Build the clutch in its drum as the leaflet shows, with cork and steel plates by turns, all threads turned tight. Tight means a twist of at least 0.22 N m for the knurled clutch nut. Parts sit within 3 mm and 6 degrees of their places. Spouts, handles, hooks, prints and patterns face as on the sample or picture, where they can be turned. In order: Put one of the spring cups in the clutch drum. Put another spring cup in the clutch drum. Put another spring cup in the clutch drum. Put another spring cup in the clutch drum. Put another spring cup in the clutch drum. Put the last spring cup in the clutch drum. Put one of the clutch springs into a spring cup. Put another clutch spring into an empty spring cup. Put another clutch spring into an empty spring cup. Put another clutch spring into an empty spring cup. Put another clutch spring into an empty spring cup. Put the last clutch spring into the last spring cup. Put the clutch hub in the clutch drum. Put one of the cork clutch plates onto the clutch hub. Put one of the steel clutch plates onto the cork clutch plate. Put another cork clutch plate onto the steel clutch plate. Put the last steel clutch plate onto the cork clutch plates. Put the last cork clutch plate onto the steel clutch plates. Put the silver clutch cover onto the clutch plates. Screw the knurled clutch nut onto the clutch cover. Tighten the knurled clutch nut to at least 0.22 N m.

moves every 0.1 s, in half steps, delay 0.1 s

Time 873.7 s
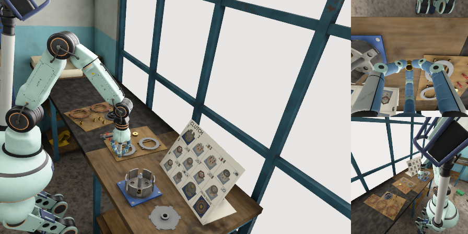C529 R464709514499600501490499600013t500485646i512507646m487507646e399587520

R570490413i490495495
R567496414i491495495
R557518428t500506497i493496496m508496496
R544538444t500504498i495497498m506497497
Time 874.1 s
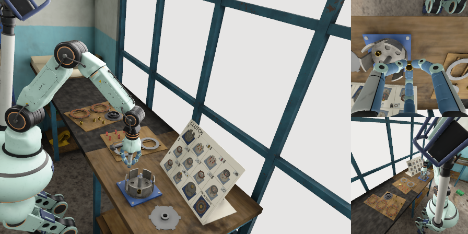C529 R479709493499600501491499600013t500486646i512507646m487507646e412594511

R522544471
R507540490t500504498i496497498m505497498
R500522500t500503498i496498498m504498498
R499508502m503498498
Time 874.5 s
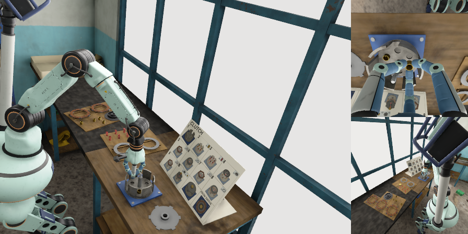C529 R482716489500600501491499600014t500485646i512507646m487507646e417599508

hold
Rt500504498i495497497m505497497
Rt500506498i493496496m508495496
Ri493495496
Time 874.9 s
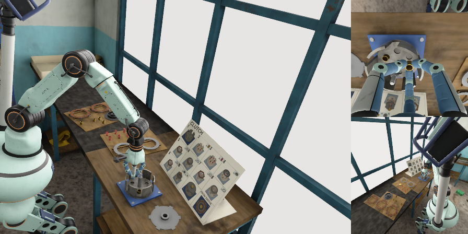C529 R483717490500600500490500600014t500485646i512507646m486507646e418599508

Rt500506497m508495496
hold
Rt500506497m507496496
Rm508496496
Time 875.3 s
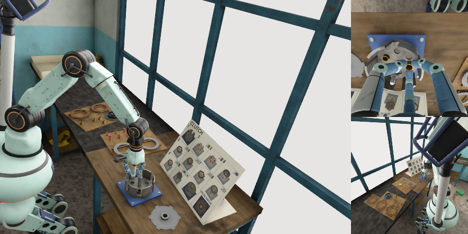C529 R482717490500600500491500600013t500485646i512507646m487507646e418599508

R500504500
R500518500
R498534499
R498534499
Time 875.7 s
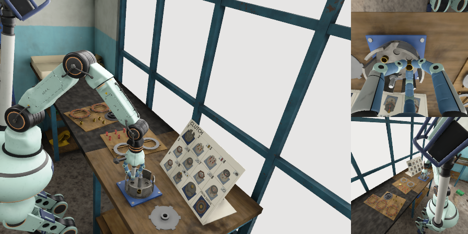C529 R482720489500600500491500600013t500485646i512507646m487507645e419601508

R500526500
R502518501
R500514500
R499510502
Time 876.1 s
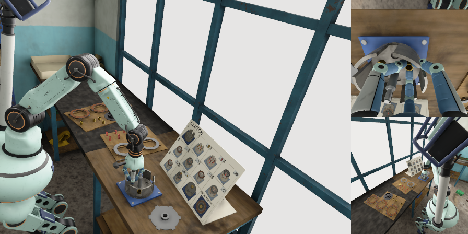C529 R482725489500600500490500600013t500485646i512507646m487507645e421602508

R500508500
R500506500
hold
hold
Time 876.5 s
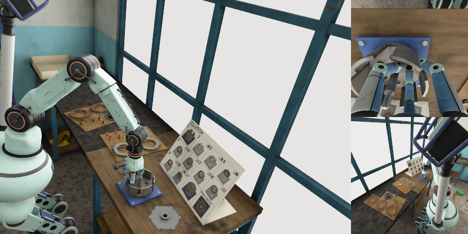C529 R482726489500600500491500600013t500485646i512506646m487507645e422603507

Ri492497496m507495496
hold
hold
Rt500503499i496498498m504498498
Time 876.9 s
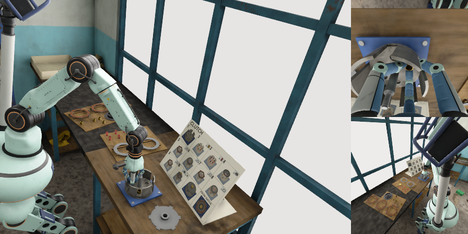C529 R482726490500600500491500600013t500485646i512507646m487507645e422603507

Rt500499500i500499500m501500500
Rt500498500i502501500m498501500
Rt500496500i504502500m497502500
hold
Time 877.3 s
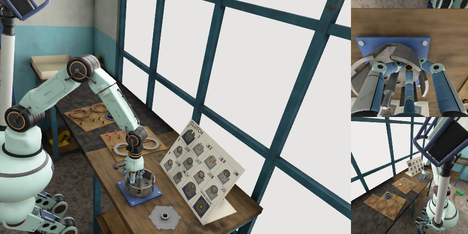C529 R482726490500600500491500600018t500483646i514508646m485508646e422603507

Ri503502500
Rt500499500i503502500
Rt500499500m499501500
Rm499501501
Rt500499501
hold
Rm499501500
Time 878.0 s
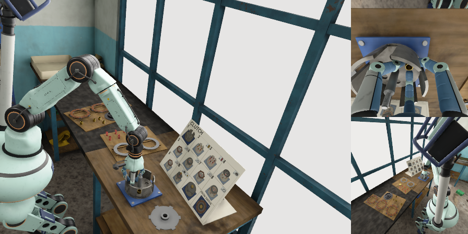C529 R482726490500600500491500600025t500480647i518510646m482510647e422603507

R500488500t500499500
R500468500
R500444500
R499420502
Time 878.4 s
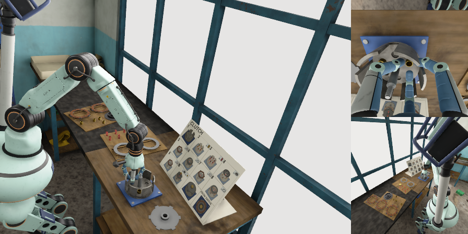C529 R482722490500600500491500600026t500479647i518510646m482511646e420602508

R492410514500502500500
R481416535500506500500
R469438561499510502500
R460470583499510502500
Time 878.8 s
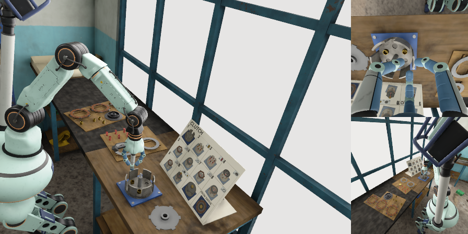C529 R479702497500600500495500600026t500479647i518510646m482511646e407591513

R453496591500512500500
R452508592502514501500
R451512594502514501500
R453514595502514501500
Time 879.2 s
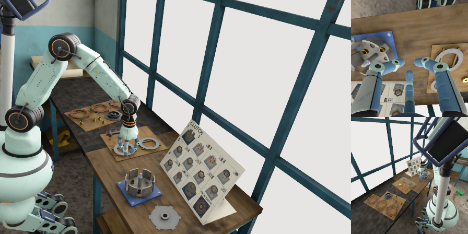C529 R468703518500600500505500600026t500479647i518510646m482511646e399587520

R454514593502514501500
R451514594500516500500
R451512594500516500500
R454512593502516501500
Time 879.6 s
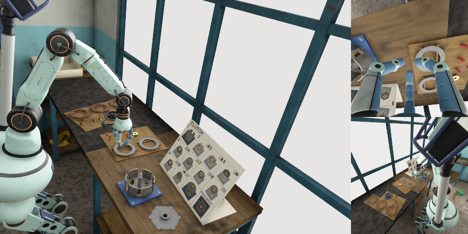C529 R458706538501600499516501599026t500479647i518510646m482511646e394585526

R454512593502518501500
R454514593502518501500
R454514593502516501500
R453514595502516501500
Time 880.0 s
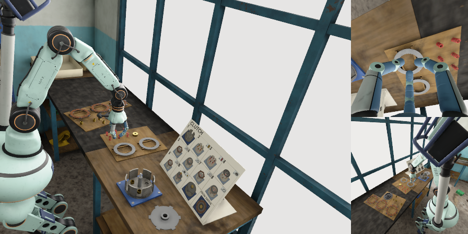C529 R449708557500600499527501596026t500479647i518510646m482511646e392585530

R453512595502518501500
R454512593502518501500
R454514593502516501500
R455514592500514500500
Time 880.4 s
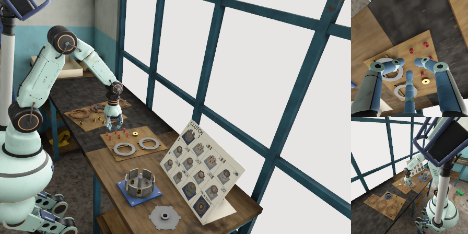C529 R437711580500600500541500591026t500479647i518510646m482511646e391587540

R454514593500514500500
R453512595502516501500
R454512593502514501500
R454514593503512499500
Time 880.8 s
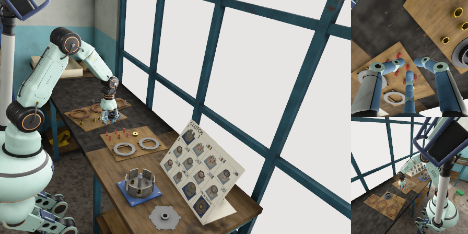C529 R427714601500600499551501586026t500479647i518510646m482511646e391592550

R455516592503512499500
R459516585502510501500
R470520564502506501500
R483524536
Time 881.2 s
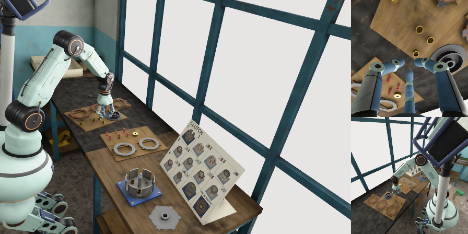C529 R419717617500600499556500583026t500479647i518510646m482511646e390596559

R491520516
R500510504
hold
hold
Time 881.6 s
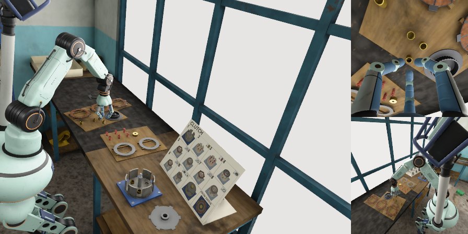C529 R418721621500600500557500582026t500479647i518510646m482511646e390599563

hold
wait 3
R500518500
R498536499
R500540500
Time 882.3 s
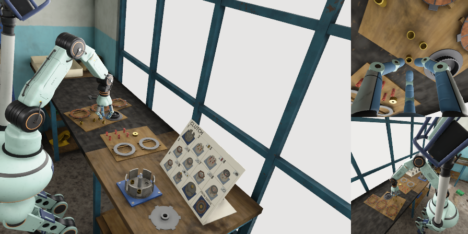C529 R418723621500600500557500582026t500479647i518510646m482511646e391601564

R500532500
R500518500
hold
hold
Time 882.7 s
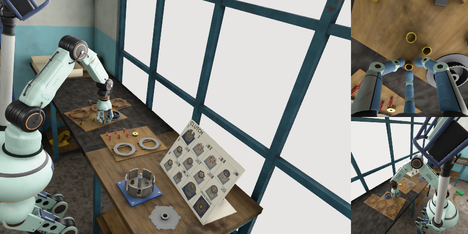C529 R418729621500600500557500582026t500479647i518510646m482511646e392603566

hold
Rt500505500i497498500m504498500
hold
Rt500505500i497498500m504498500
Ri497498500m503498500
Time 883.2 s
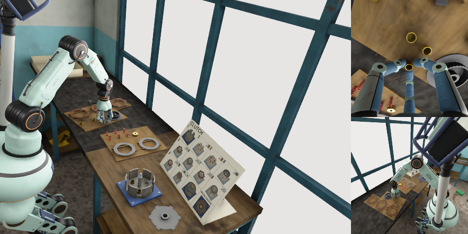C529 R418729621500600500557500582018t500484647i516509646m485509646e392603566

Rt500503498i496498498m504498498
Rt500507497i492495496m509495496
Ri494497497m507496496
Ri493496497m507495496
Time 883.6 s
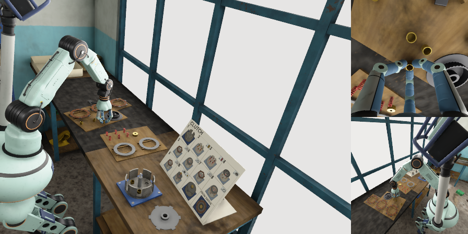C529 R418729621500600500557500582013t500486646i513507645m487508646e392603566

Rt500507497i492496496m508495496
hold
Rm508494496
hold
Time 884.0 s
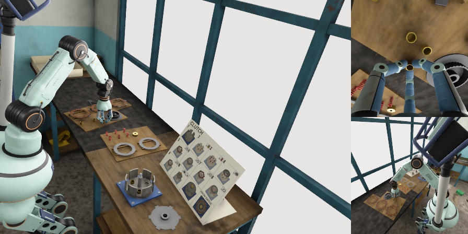C529 R418729621500600500557500582013t500486646i513507645m487508646e392603566

R501488498i491495496m509494495
R503470495t500507497
R513460475500502500500
R531464446500504500500
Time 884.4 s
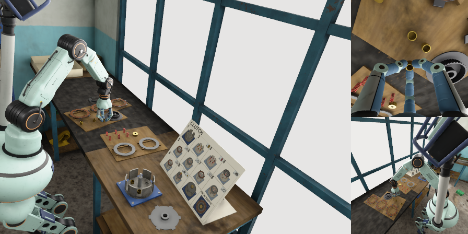C529 R418725620500600500557500582013t500486646i513507645m487508646e391601565

R545472424500504500500
R551482414499506502500i492496496m508495496
R552486412497506501500
R553488410498506499500
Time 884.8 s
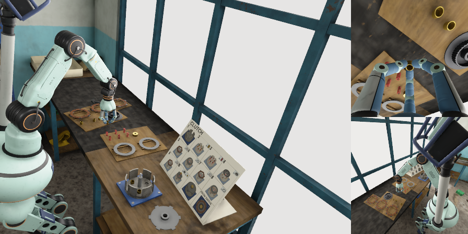C529 R429719600500600500560500580013t500486646i513507645m487508646e393594552

R552488408500508500500m509494495
R552488408500508500500
R553488410498508499500
R555488411498508499500
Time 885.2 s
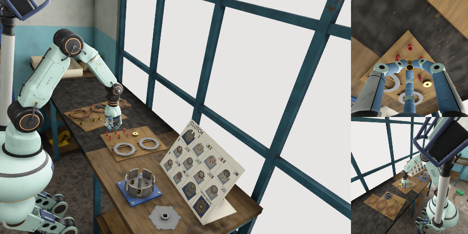C529 R440717583500600501564499576013t500486646i513507645m487508646e395591544

R553490410498508499500
R554488409498510499500
R553488410498510499500
R552488412498508499500
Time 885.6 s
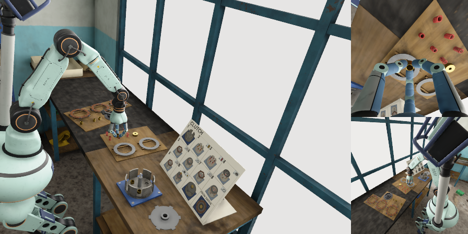C529 R451714562500600501570499572013t500486646i513507645m487508646e397589536

R553490410498508499500
R553490410498508499500m508495496
R554488409497508501500
R553488410497510501500
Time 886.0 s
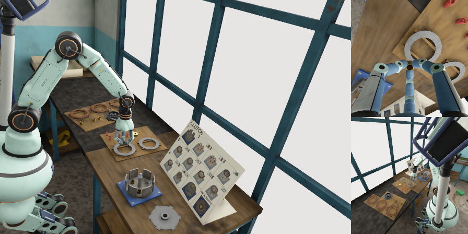C529 R464711540500600500574500567013t500486646i513507645m487508646e402589528

R555488411500510500500
R555488411500508500500
R553488410498506499500
R553490410498506499500
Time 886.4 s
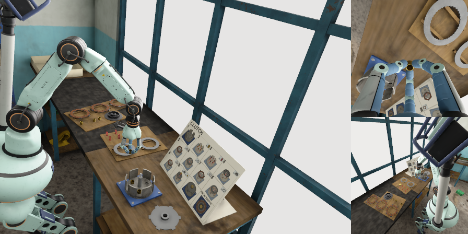C529 R475709522499600501578500563013t500486646i513507645m487508646e406591523

R554490409498508499500
R554494409498506499500
R548508419498504499500
R539530437498504499500
